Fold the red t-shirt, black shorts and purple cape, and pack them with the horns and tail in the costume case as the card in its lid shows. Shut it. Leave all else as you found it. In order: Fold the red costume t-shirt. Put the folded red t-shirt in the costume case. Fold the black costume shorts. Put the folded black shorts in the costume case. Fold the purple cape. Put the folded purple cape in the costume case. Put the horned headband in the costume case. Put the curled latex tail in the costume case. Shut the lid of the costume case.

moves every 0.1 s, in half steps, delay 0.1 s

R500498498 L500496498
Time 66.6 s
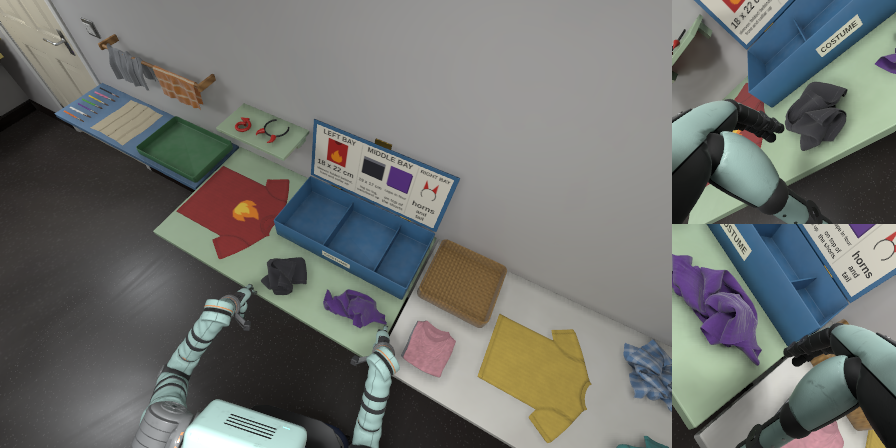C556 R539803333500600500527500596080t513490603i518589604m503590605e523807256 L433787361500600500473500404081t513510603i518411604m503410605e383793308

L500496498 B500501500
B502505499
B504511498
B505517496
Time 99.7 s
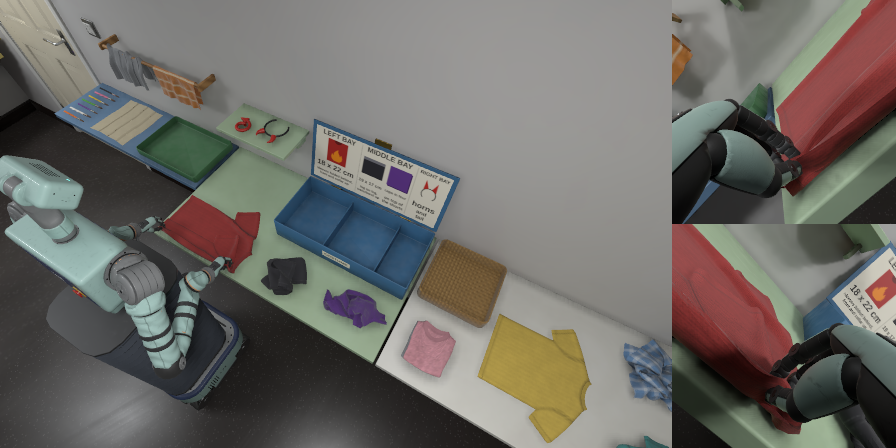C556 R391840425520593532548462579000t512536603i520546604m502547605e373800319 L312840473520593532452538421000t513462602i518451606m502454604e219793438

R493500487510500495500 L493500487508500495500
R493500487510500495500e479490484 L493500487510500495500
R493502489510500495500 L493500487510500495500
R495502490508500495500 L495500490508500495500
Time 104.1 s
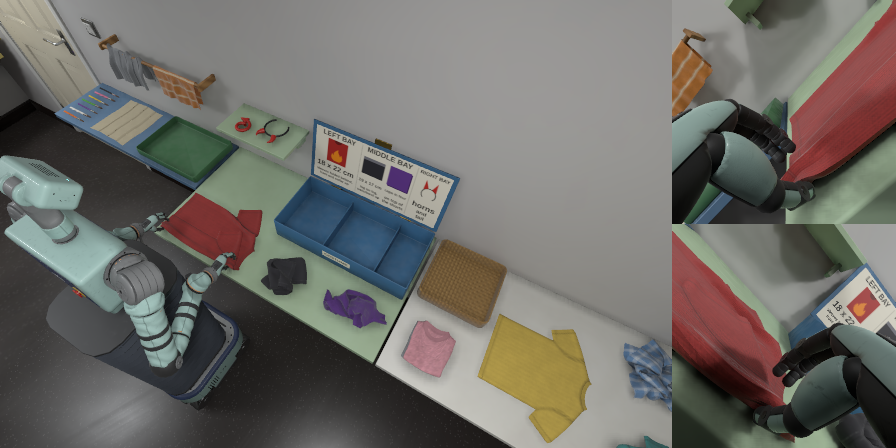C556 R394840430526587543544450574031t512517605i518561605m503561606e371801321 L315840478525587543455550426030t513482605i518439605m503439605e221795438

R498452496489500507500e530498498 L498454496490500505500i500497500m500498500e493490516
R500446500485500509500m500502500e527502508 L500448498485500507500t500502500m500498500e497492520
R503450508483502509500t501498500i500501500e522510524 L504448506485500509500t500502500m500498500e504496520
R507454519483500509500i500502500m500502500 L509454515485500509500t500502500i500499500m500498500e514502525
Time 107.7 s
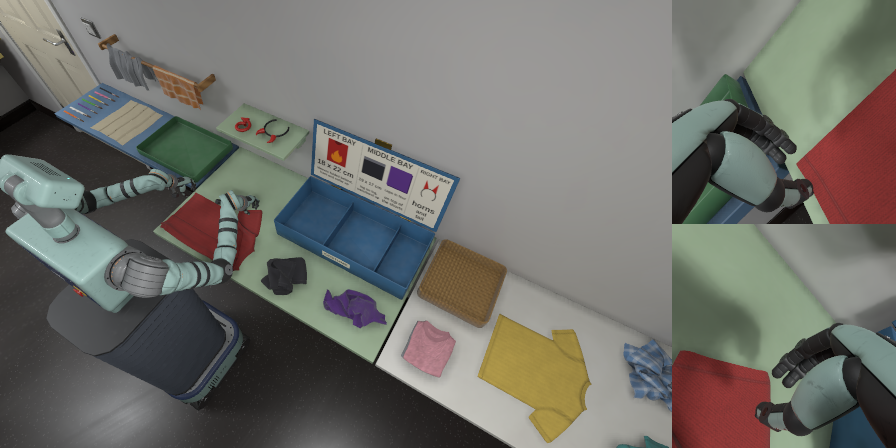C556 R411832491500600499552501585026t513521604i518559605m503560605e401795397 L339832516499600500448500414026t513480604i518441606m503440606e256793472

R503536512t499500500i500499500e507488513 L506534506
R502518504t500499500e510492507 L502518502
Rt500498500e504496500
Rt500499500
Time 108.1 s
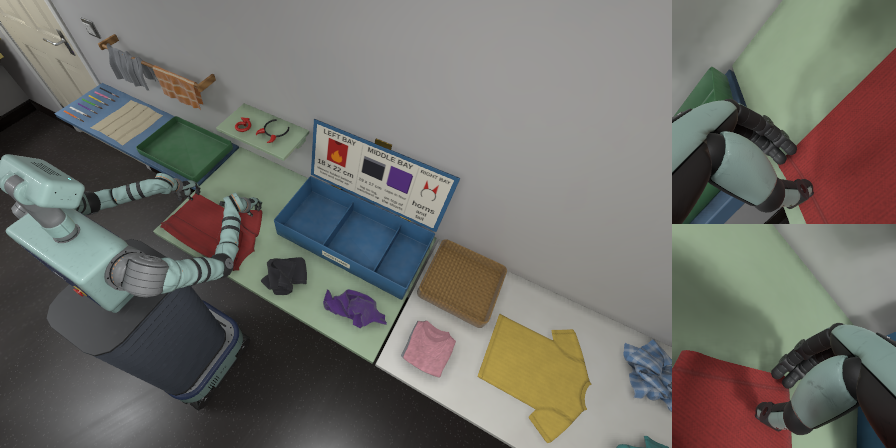C556 R412841495500600499552501585025t512521604i518558605m503559605e401793401 L340840518499600500448500414026t513480604i518442606m503441605e258794472

hold
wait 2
R498496498
L498494496
R498496496
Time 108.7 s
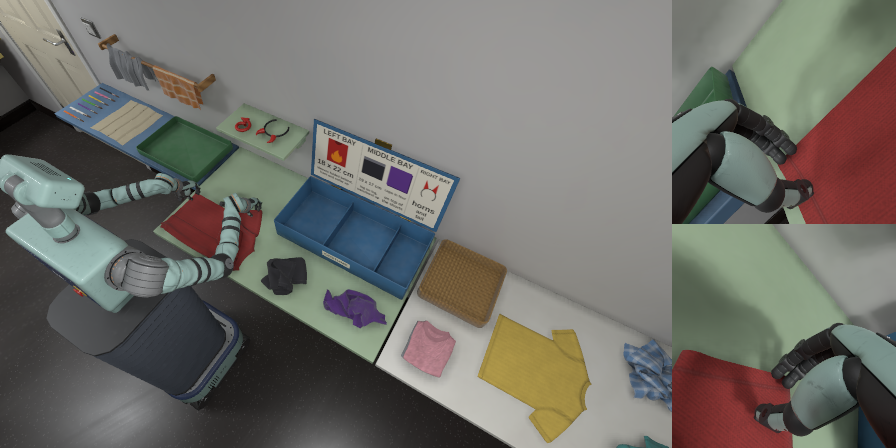C556 R412841495500600500552500586026t513520604i518558605m503559605e401793400 L340840518499600500448500414026t513480604i518442606m503441605e258793472

hold
R498496498
hold
R500500498 L500500498
R500504498 L500504498
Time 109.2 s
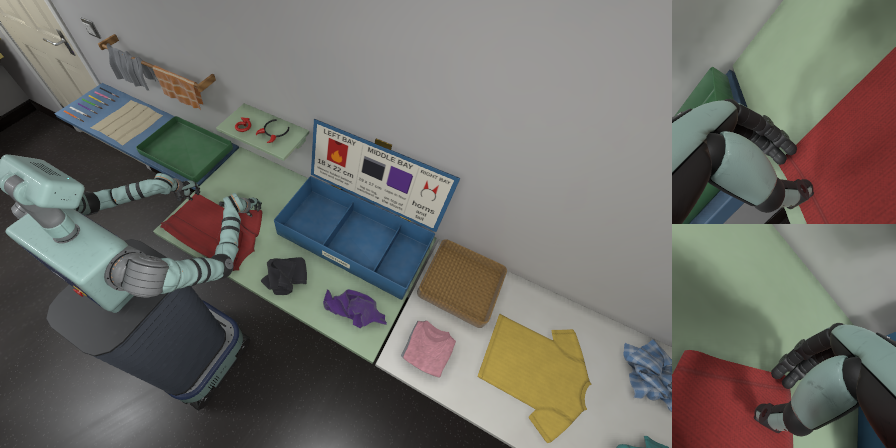C556 R412840495500600500552501585026t513520604i518558605m503559605e401793400 L340840518499600500448500414026t513480604i518442606m503441605e258793471

R500506498 L500506498
R500506498 L500506498
R500506498 L500506498
R498506498 L500506498
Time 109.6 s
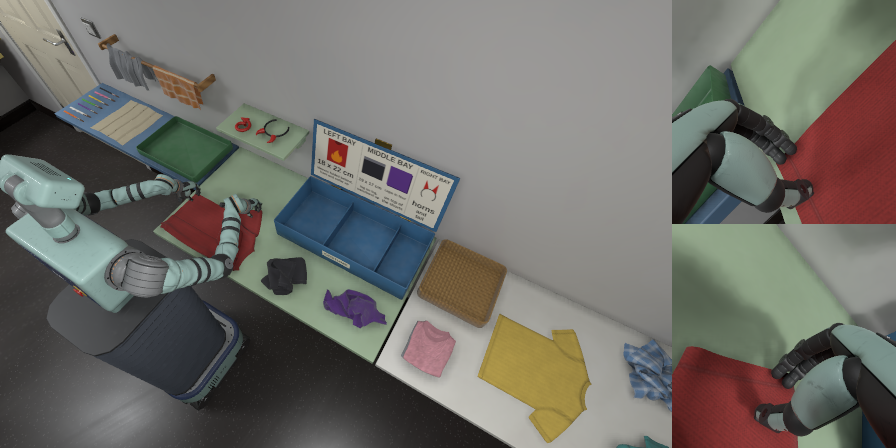C556 R412843495500600500552501585026t513520604i518558605m503559605e401793400 L340842518499600500448500414026t513480604i518442606m503441605e258794471

R498504498 L500504498
hold
Ri500501500
R500502498m500500501
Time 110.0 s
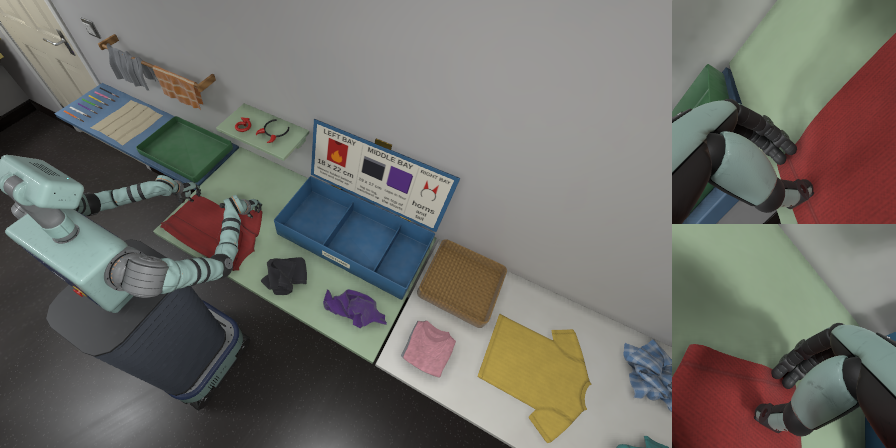C556 R412843495500600500552500585026t512520604i517558605m503559605e401793400 L340843518499600500448500414026t513480604i518442606m503441605e259794471

hold
Rt500501500i500499500 Lt500498500i500503500m500501500
Rt501509498i500494499m500498499 L500500498t501490498i500507498m500504499
Rt502517495i500489497m500495498 Lt501483496i500512497m500506498
Rt502520494i500488496m500494498 Lt501484495i499511496m500506498
Rt501512496i500492498 L498500498t501492498i499506499
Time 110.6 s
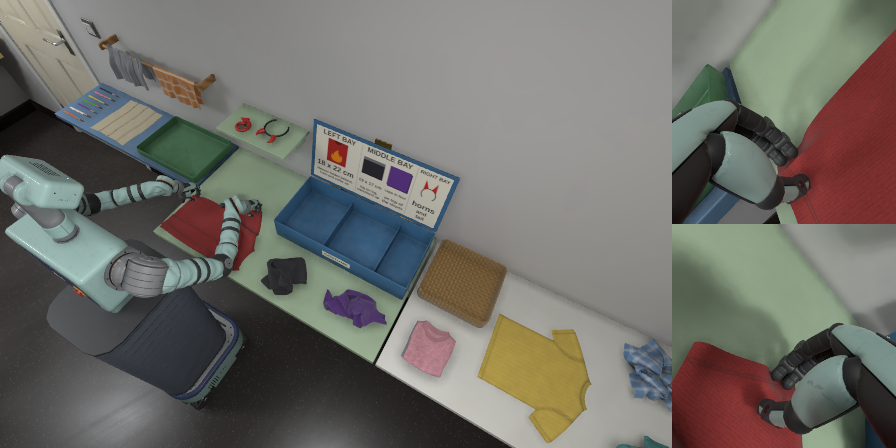C556 R412843495500600500552500585010t514530602i517551603m503555604e401793401 L340843518499600500448500414009t513469602i518450604m503446604e259794471

R500500498t500503500i500498500 Lt500500501i500501501m500501501
Rt500498502i500500501m500500501 L500498498t500504502i500499501m500499501
R498500496t499496502i500502501 L500500498m500500501
R498502498t499495502i500502501 Lt500504501i500499501
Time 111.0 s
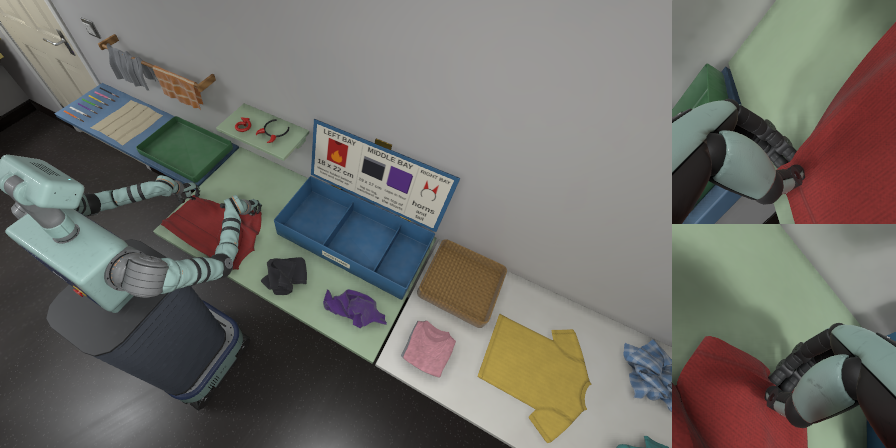C556 R412844495500600500552500585003t514535601i518548603m503552603e401793401 L340843518499600500448500414005t513467602i517452604m503448604e259794471

R500502498i500502501m500500501 Lt499504501i500498501m500500501
Rt500496501 L500502498
R500504498t500496501i500503501m500501501 Lt500503501
Rt500496501 Lt500503501i501497501m500499501
Rt500495501i500504501m500502501 Lt500504501i501496501m500498501
Rt500498501 L500502500t500503501m500499501
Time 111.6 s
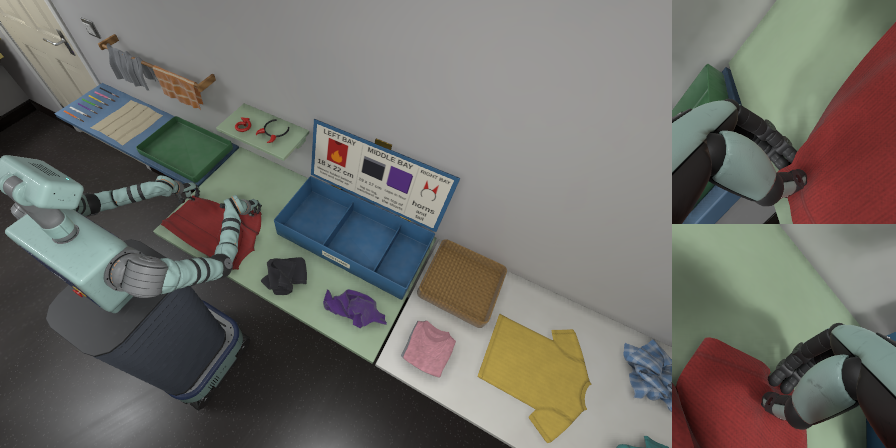C556 R412843495500600500552500586009t513530603i517549604m503552604e401793401 L340843518500600500448500414010t513472603i518451604m503448604e259794471

R500502498t500504499i500500501m500500501 Li500496501
Rt501510497i500496499m500498500 Lt500500501i500499500
R500504498t501512496i500493498m500496499 Lt500495499i500503499m500501500
Rt501508497i500495498 Lt501493498i500504499
Rt500504499i500497499m500499500 L498502498
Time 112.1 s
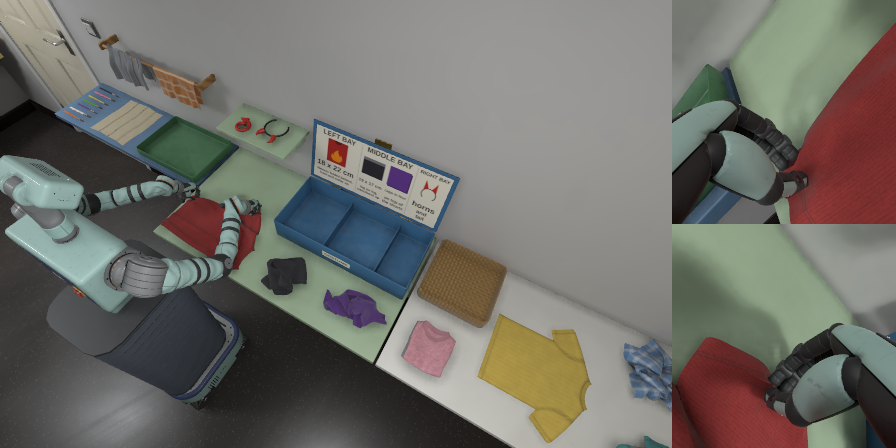C556 R412844495500600500552500586001t513535601i517548603m503550604e401793401 L340843518499600500448500414010t513472604i518450604m504449605e259794471

Rt501510497i500493498m500498500 L500500498t501492497i499506498m500502499
Rt501512495i500492497m500497499 L500500498t501487495i499509497m500505498
Rt503519490i499486494m501494498 Lt502480490i499514494m500507497
Rt503520490i499485494m501494498 Lt503478489i499515493m500507497
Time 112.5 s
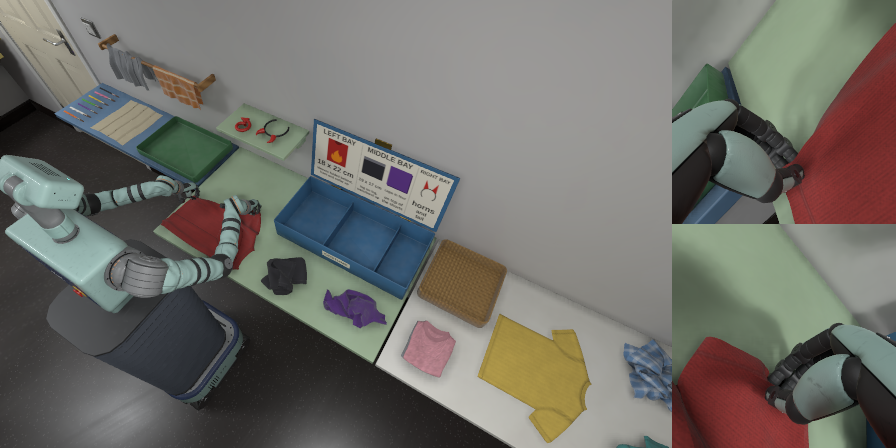C556 R412844495500600500552500585000t513536602i518548604m503547603e401793401 L340844518499600500448500414001t513466602i517454604m503452603e259794471

R500502498 L498502498t503477489i500516493
Rt503518491 Lt503478489m501506498
Rt503512494i497489495 Lt502480490i496512494
Rt502507497i497494498m500498500 L500502500t504483492i500513494m500505498
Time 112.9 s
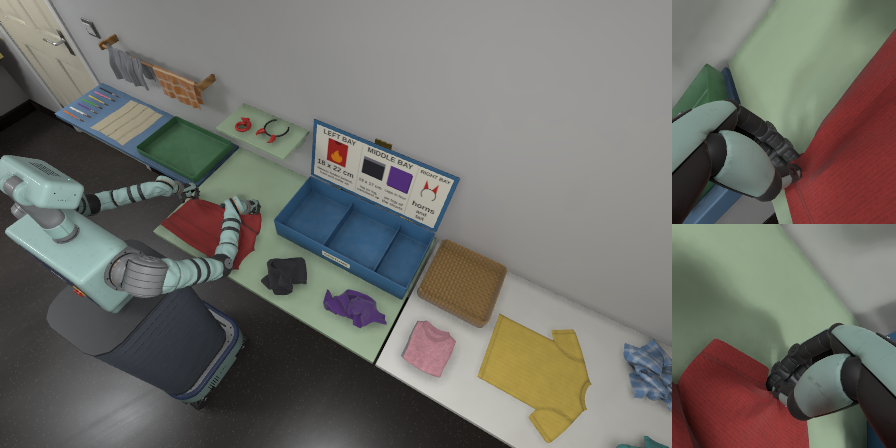C556 R412844495500600500552500585000t513543599i519541602m504545603e401793401 L340844518500600500448500414000t511464602i516454604m504453603e259794471

R500502498t502504499i498498499m500499500 Lt503485494i500511496m500505499
R500502498t503502500i500499500m500500501 Lt502487495i497508497m500504499
Rt503500501i500500501 Lt502489496i496507498
Rt503498501i500502501m500500501 Lt502491497i498506498m500503499
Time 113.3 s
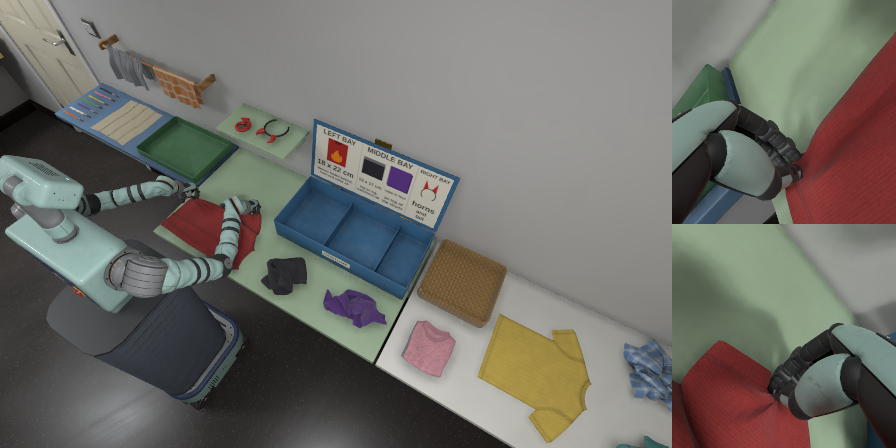C556 R412844495500600500552500586000t511542600i517541602m504545603e401793401 L340843518500600500448500414000t512465603i519455604m504453604e259794471

Rt504506498i500497499m500498500 Lt504483493i499512495m500505498
R500504498t505516492i499490495m500494498 L498502500t505475487i499517492m500508497
Rt506519489i499488493m500493497 Lt505474486i498517491m501509496
Ri498488494m500492497
Rt505518489 Li499518491
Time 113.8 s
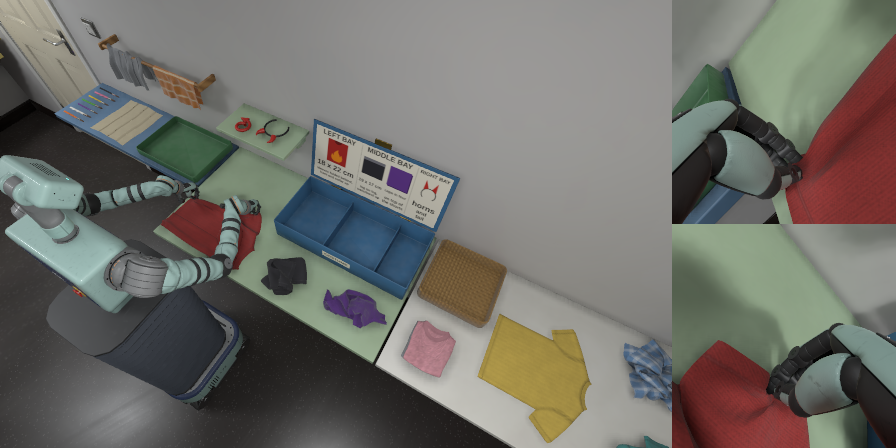C556 R412844495500600500552500586000t511544600i518539602m503545603e401793401 L340843518500600500448500414000t511465603i517456604m503454604e259794471

hold
hold
Lt506473486m499509496
Ri499490494 Lt506473485
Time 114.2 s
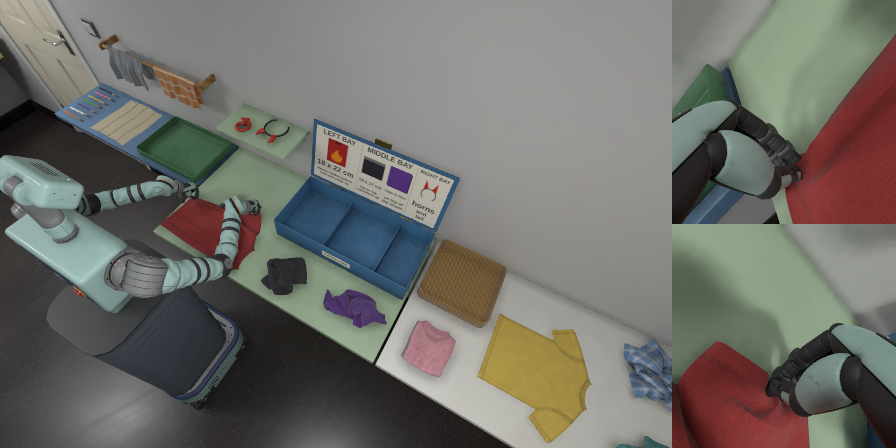C556 R412844495500600500552500586000t511545600i518538602m502544603e400793401 L340843518500600500448500414000t511465603i517456604m505454604e259794471

R500500498 Li499518490
R500494496502500500500i499490494 L498498498502500498500m501510495
R498486494504500498500 L498492496
R497474492506500496500 L496484496504500496500
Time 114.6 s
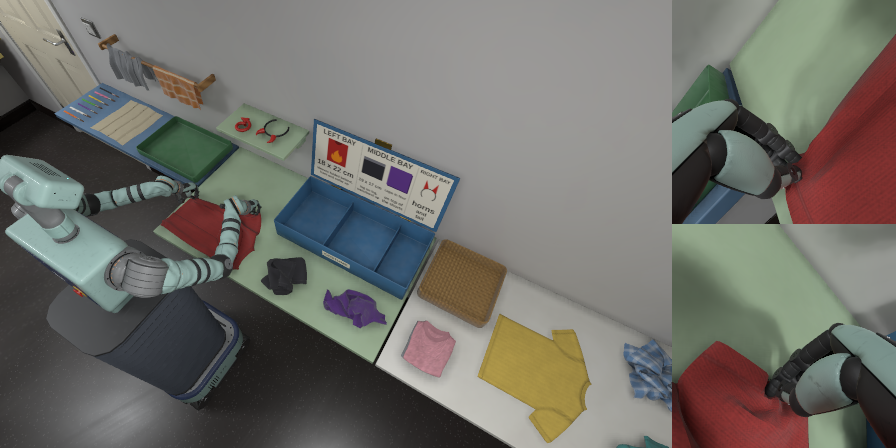C556 R412843494500600501552499586000t510545600i517537602m502545604e401794400 L340843518500600501448501414000t511465603i517456604m504454604e258794471

R495464490506500494500m502492496 L496476494508500495500
R495462488508500495500 L497474492508500495500
R497470490506500496500 L496478494506500496500
R498486494 L498488498
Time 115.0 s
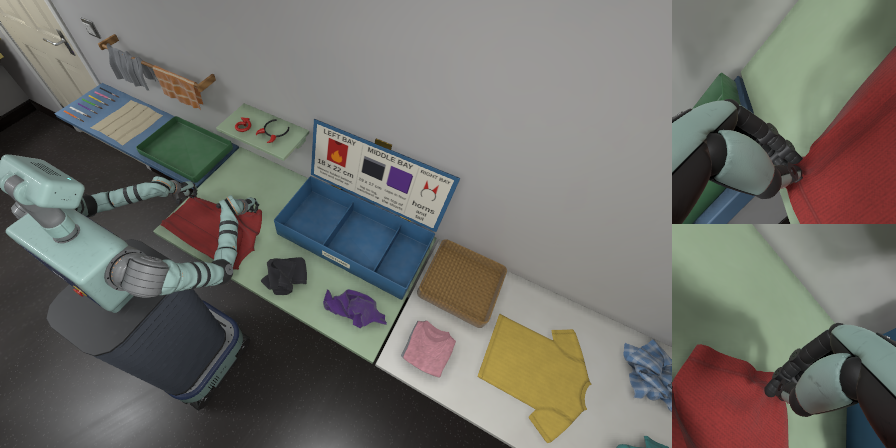C556 R411836493504600506552493585000t511545600i517537601m503545604e401796396 L339839517504600506448507415000t511465603i517456604m505455604e256795469

hold
hold
Rt505513493i499493496m501493497 L500496498
Rt503506497i501498500m500496499
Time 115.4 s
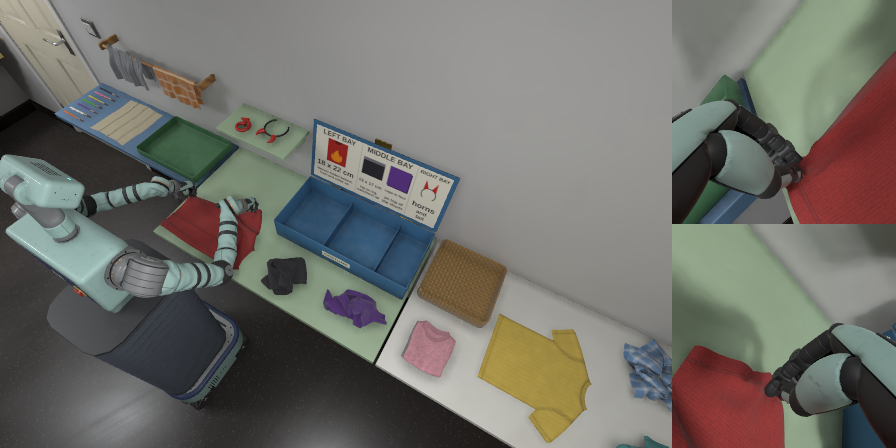C556 R411836493504600506552493585000t511545600i517537601m503545604e401796395 L339838517504600507448508415000t511465603i518456604m505455604e255795469

Rt502503498i501500501m500498500
R496498498496500502500t500496500i501505502m500500501
R494502500494500506500t499484503i501511503m500506501
R494504502492500505500t499479503i501517504m500508501
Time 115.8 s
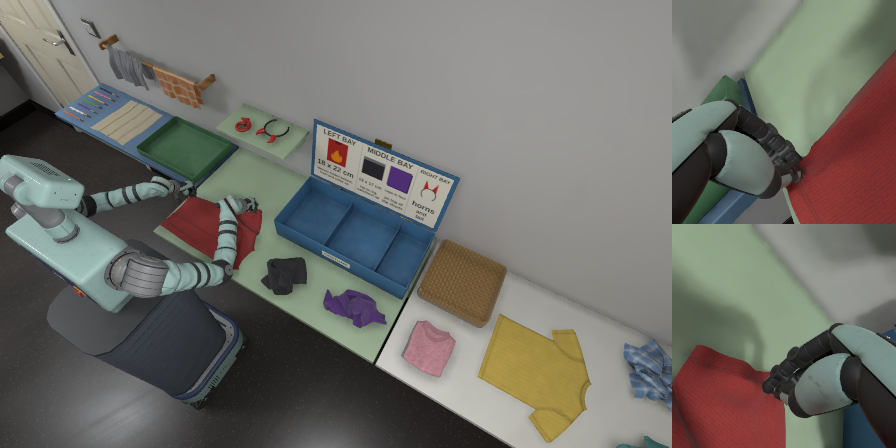C556 R410836493503600504552495585000t512543600i520540603m503545604e401796396 L339838517504600507448508415000t511465603i518456604m505455604e255795469

R496504502492500503500t499483503i501511503
R496504500t500486501i501511501m500509500
R498504498t501487501i499512500m500512500
R500506498t501486501i498515500m501514500
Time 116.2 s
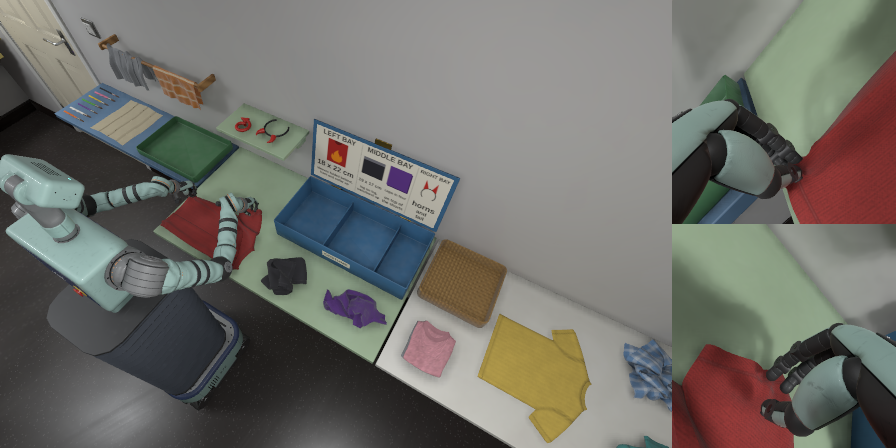C556 R410838493500600500552500586023t511521603i521558606m503557605e400795398 L339838517504600507448508415000t511465603i518456604m505455604e255795469

R500506498
R500506498i499505499
R500506498i499501499m500502500
R500504498t501499501i499500499
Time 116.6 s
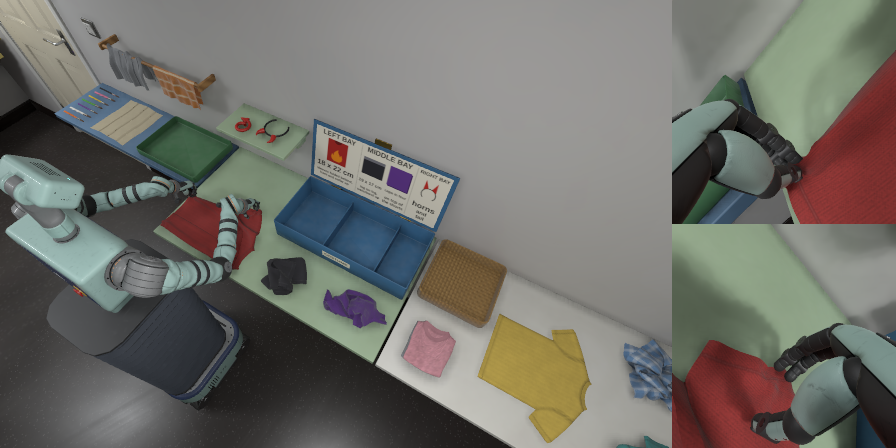C556 R410840493500600500552500586043t511512604i519568606m504567605e400795398 L339838517504600507448508415000t511465603i518456604m505455604e255795469

R498502498500500502500
hold
hold
R500496498
R500500498
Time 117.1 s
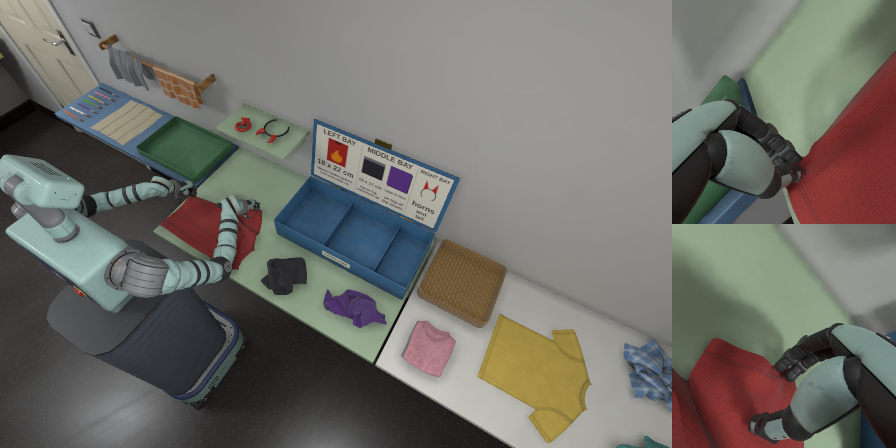C556 R410841493500600500552500586044t512511605i518568605m504567605e400795398 L339838517504600507448508415000t511465603i518456604m505455604e255795469

R500504498
R500508498
R500508498
R500508498
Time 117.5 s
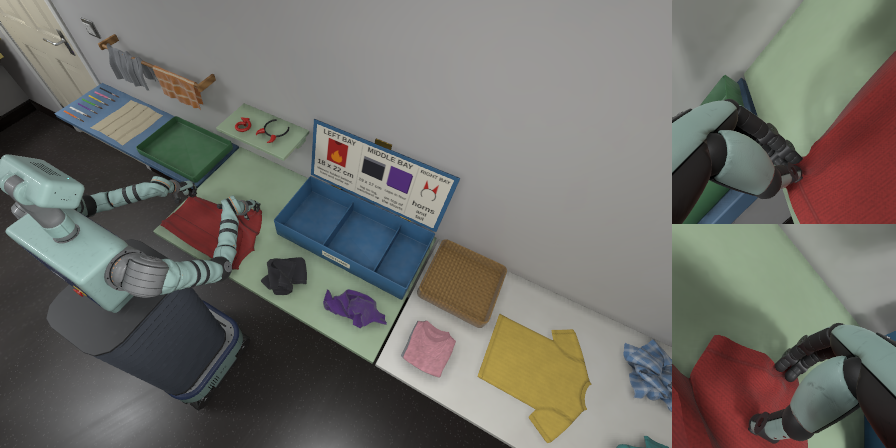C556 R410842493500600500552500586044t512511605i518568605m504567605e400795398 L339838517504600507448508415000t511465603i517456604m505455604e255795469

R500508498
hold
R500506496
R500506498
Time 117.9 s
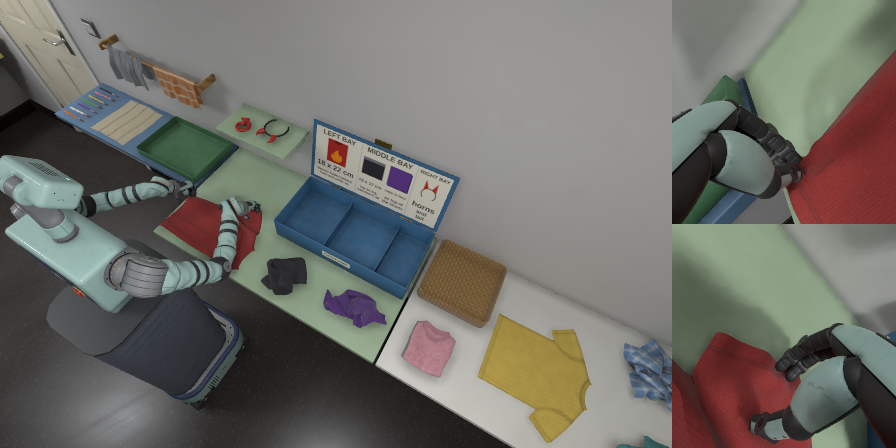C556 R410843493500600500552500586044t512511605i518567605m503567605e399795399 L339838517504600507448508415000t511465603i518456604m505455604e255795469

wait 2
Rt501504499i500498500m500499500
R500504496t501512499i500493500m500497500
Rt502520496i500488498m500494499
Rt502518496i500487498m500493499
Rt501515496i500488498m500492499
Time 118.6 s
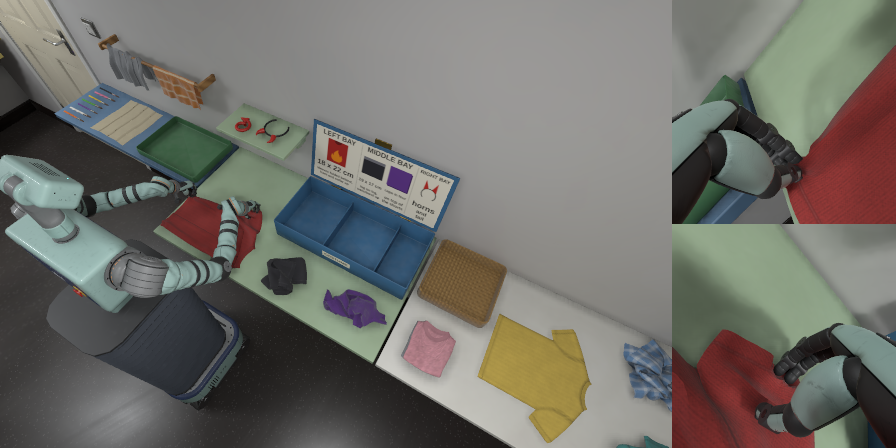C556 R410843493500600500552500586025t513524603i518560604m503563604e399795399 L339838517504600507448508415000t511465603i518456604m505455604e255795469

Rt500504500i500495500
Rt499499502m500497501
Rt499496502i500501501
R500504498t499496502m500499501
Ri500501501m500499501 L500498498
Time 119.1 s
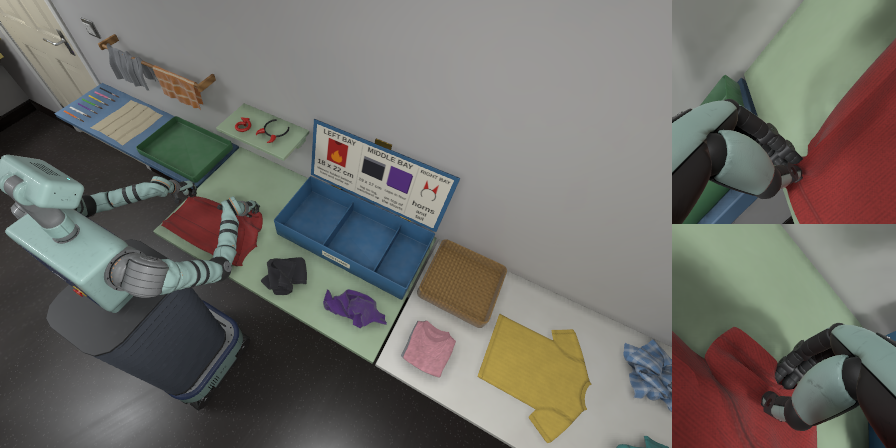C556 R410843493500600500552500586012t513529603i518552604m503556604e399795399 L339838517504600507448508415000t511465603i518456604m505455604e255795469

R500504496t500496501i500502501
Rt500494501i500504501m500501501
R500504496t499492501i500506501m500503501
Ri500506501
Rt499493501i500506501m500504501
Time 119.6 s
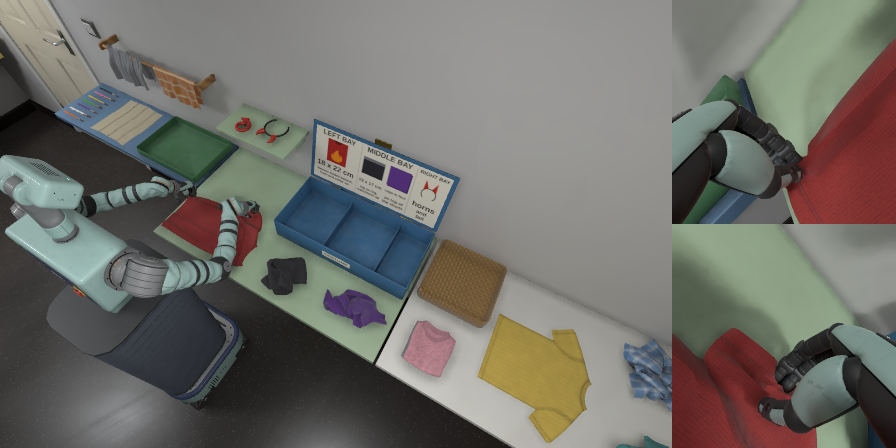C556 R410843493500600500552500586018t513524604i518555604m503556604e399795399 L339838517504600507448508415000t511465603i517456604m505455604e255795469

Rt500497501i500504501m500502501
Rt500502500i500501500m500500501
Rt501507499i500497500m500498500
R500504496t501511497i500494499m500497499
Rt501510497
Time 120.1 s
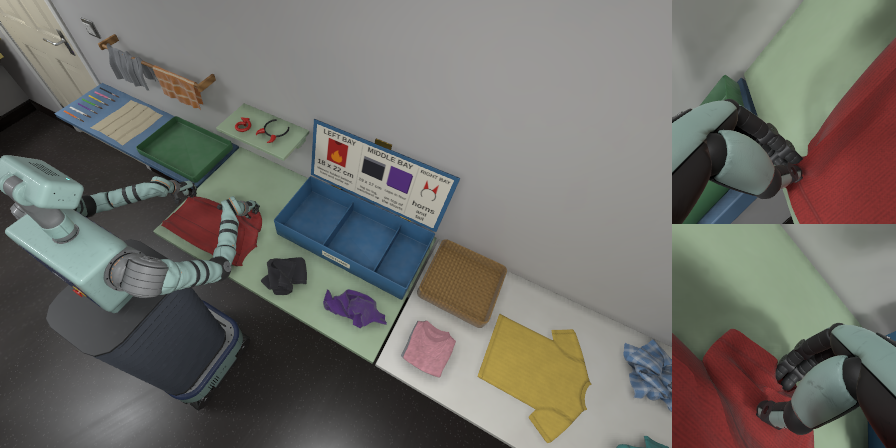C556 R410843493500600500552500586018t513525604i517555604m504556605e399795399 L339838517504600507448508415000t511465603i517456604m505455604e255795469

Rt501514496i500491498m500495499
Rt501513496i500492498m500495499
Rt502518492i499488495m500493498
Rt502517492i499488495m500494498
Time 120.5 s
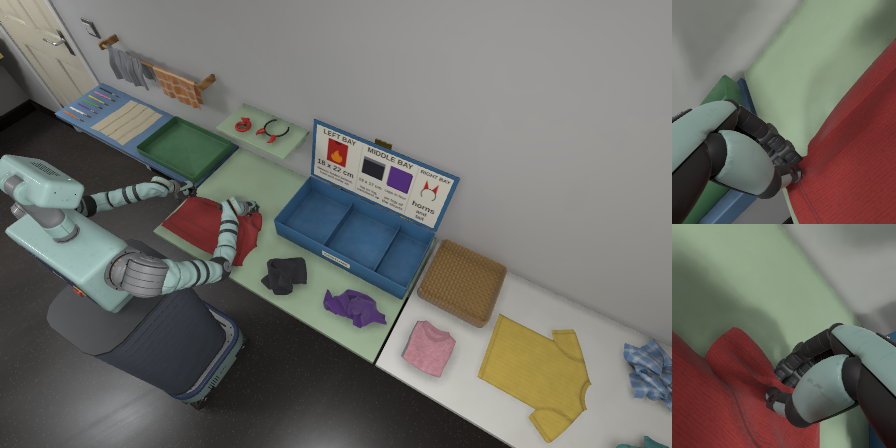C556 R410844493500600500552500586002t514536601i518549603m504551603e399795398 L339838517504600507448508415000t511465603i517456604m505455604e255795469

R500502498t502518491i499486494m500494498
R502504498t503519490i500485494m500494498
Rt503518491
Rt502516492i500486495m501495499
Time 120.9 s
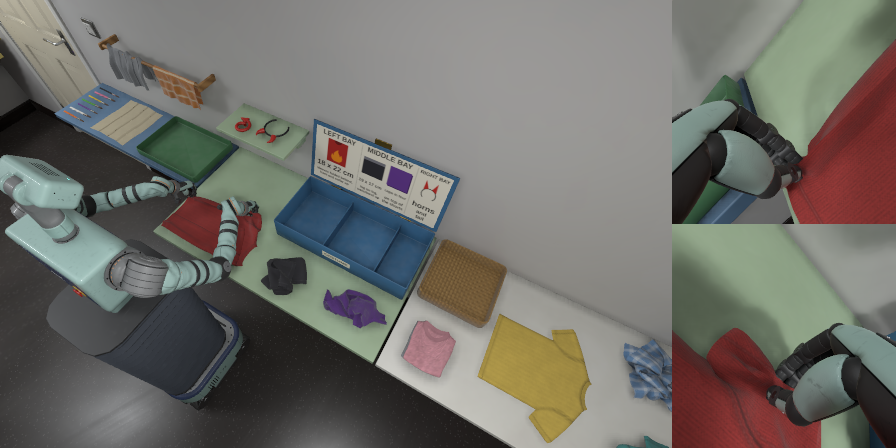C556 R409844493500600500552500586000t513537601i517549603m503548603e399795399 L339838517504600507448508415000t511465603i517456604m505455604e255795469

Rt503520490i499484494m501494498
hold
R500504496t503522489i501483493
Ri502482493m500494498
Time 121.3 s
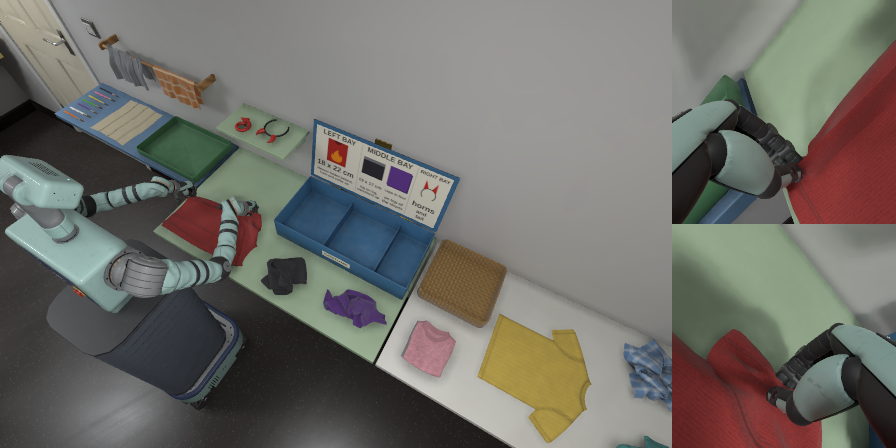C556 R409843493500600500552500586000t512536601i514549604m504546603e399795399 L339838517504600507448508415000t511465603i518456604m505455604e255795469

Ri501482492
Rt503522488i496483492m500493497
Rm500492496
Ri496483492
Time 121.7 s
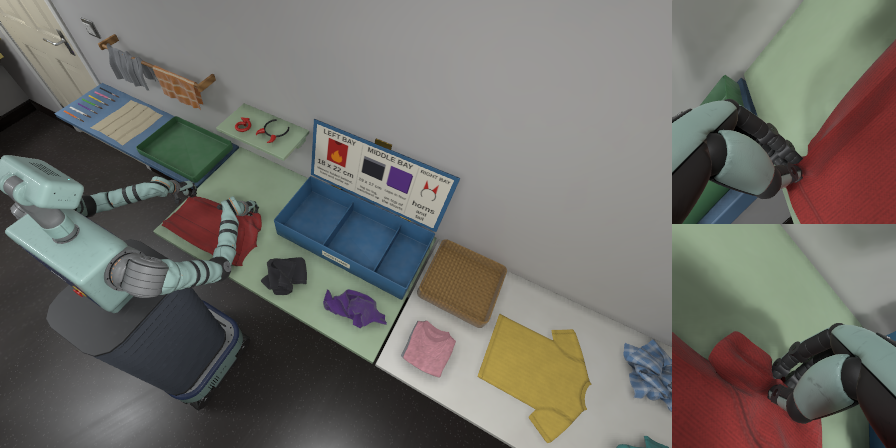C556 R409843493500600500552500586000t512538601i520547604m503547604e399795399 L339838517504600507448508415000t511465603i518456604m505455604e255795469

R502504496
hold
Rt505522488
R502498494500500498500 L500496498
R502488494504500496500 L500492498502500498500
R499474492508500495500 L500488496506500496500
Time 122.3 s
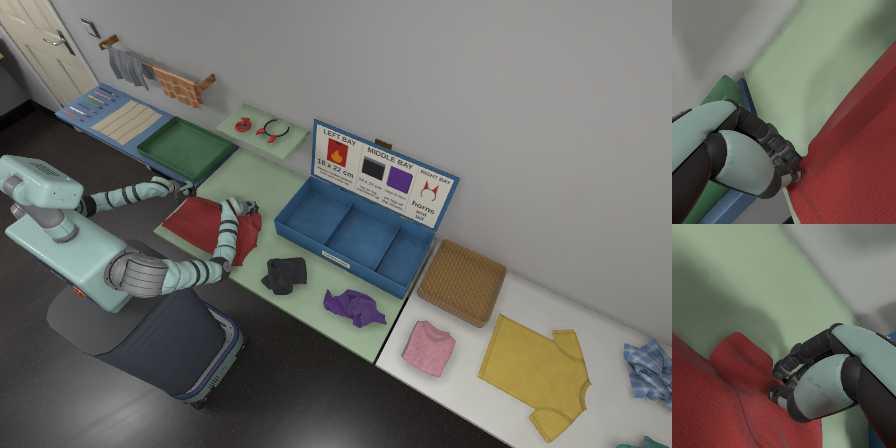C556 R409843493500600500552500586000t511539601i519548604m502547604e399795398 L339838517504600507448508415000t511465603i518456604m505455604e255795469

R495460488511500493500i498482491m502491497 L498486494508500497500
R493454483513500491500 L496486494508500495500
R491458481513500491500i498481491 L496486494508500495500
R489464481513500491500t506522488m501491495 L499486492508500495500
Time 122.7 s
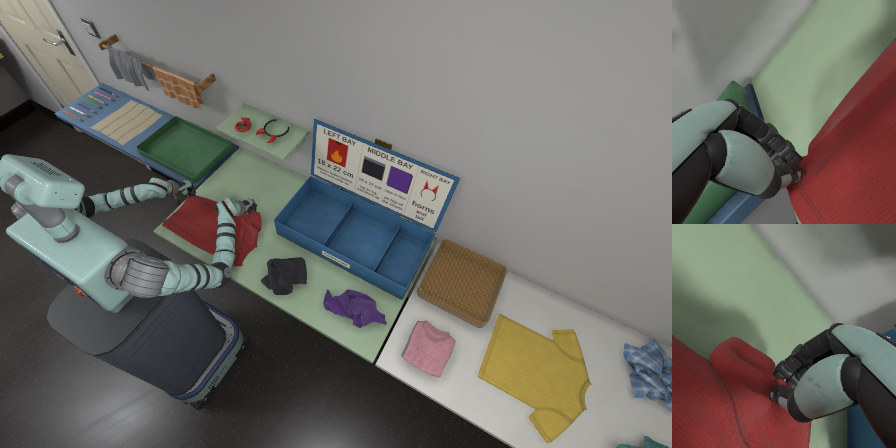C556 R409836491505600508551490585000t510539601i517548605m503547605e399798393 L339836517507599512449514415000t511465603i517457604m505455604e253795468

R489470481513500491500 L499488492508500495500
R490474479513500493500m500490495 L496490494510500495500
R488476477513500493500 L495490492513500493500
R484480475515500491500 L495490490513500493500
